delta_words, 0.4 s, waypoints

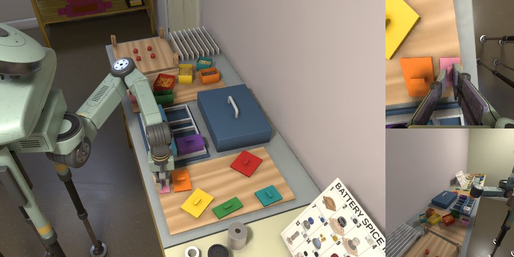R -112 1044 781, 0 100 0, -99 0 -13, 11. Base. Camera 1082, 0 70 71, 100 1 0

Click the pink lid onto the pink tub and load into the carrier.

R left 1 up 15 away 3 close 11
